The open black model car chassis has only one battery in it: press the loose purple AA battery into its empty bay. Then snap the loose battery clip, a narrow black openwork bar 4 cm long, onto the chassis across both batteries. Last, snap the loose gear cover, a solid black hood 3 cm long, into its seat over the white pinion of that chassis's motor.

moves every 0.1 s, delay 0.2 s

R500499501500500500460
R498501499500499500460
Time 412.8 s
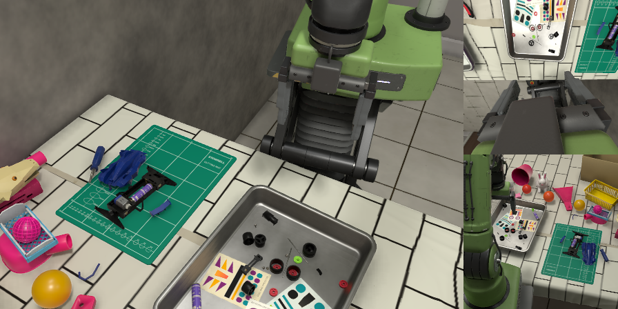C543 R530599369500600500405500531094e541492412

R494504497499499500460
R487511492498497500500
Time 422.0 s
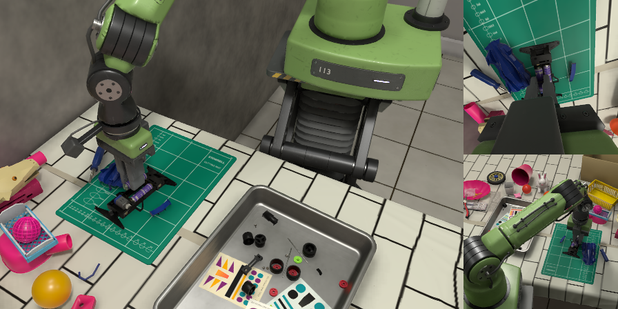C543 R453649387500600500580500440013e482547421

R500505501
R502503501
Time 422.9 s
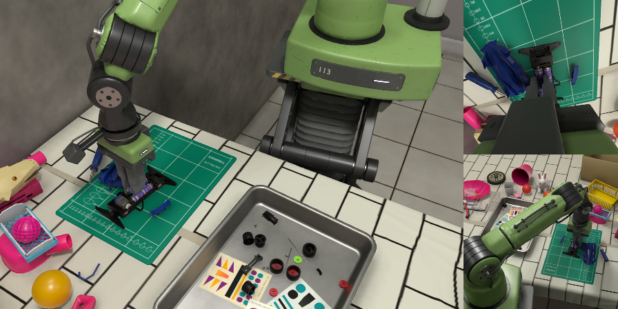C543 R453653387501600500580499440013e482550420

R500493501497500502500
R501489501495500505500
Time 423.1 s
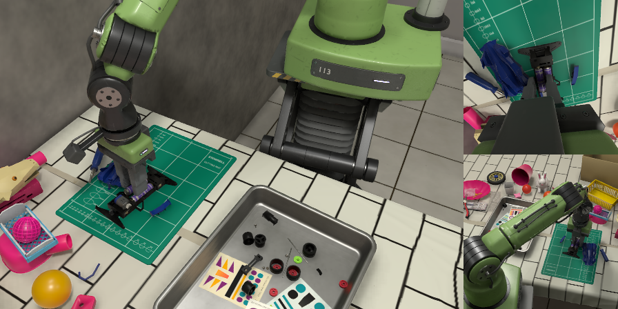C543 R453653387501600500580499440020e482550420

R503490504493500506500
R506492506493500505500e494489526
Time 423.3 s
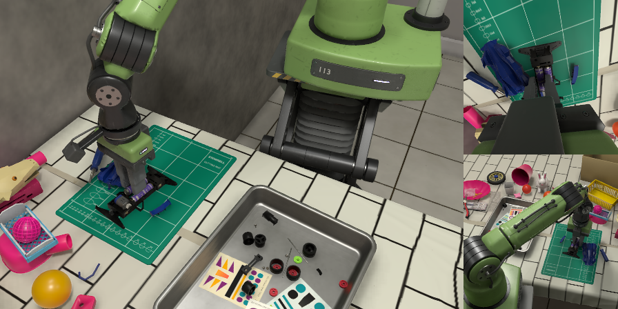C543 R453652387500600499580499440019e482549422

R505496505
hold
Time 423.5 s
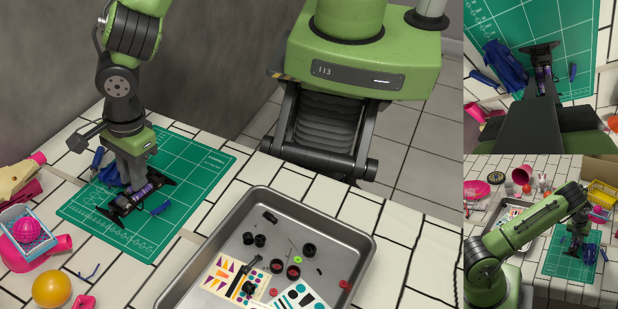C543 R453650388495600494580500440019e481545426

R501499501
R501499501500500500481
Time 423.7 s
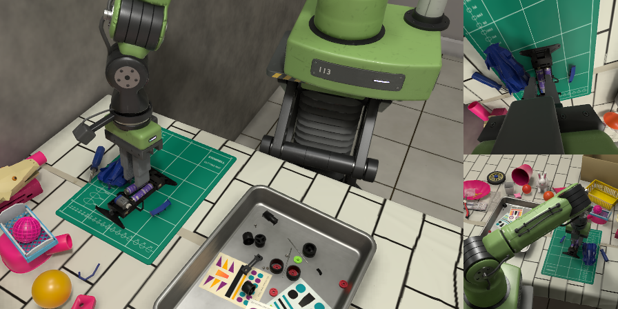C543 R454649389493599490580500440019e480544430

hold
hold
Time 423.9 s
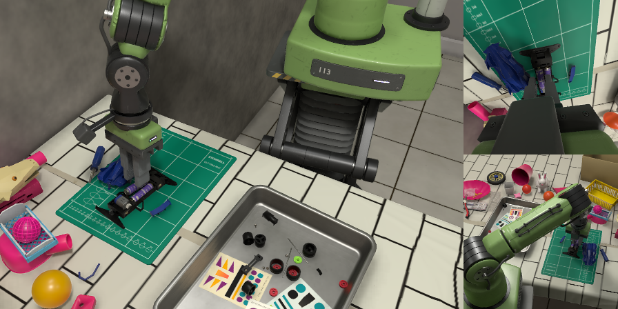C543 R454649389493599490580500440019e480544430

hold
hold
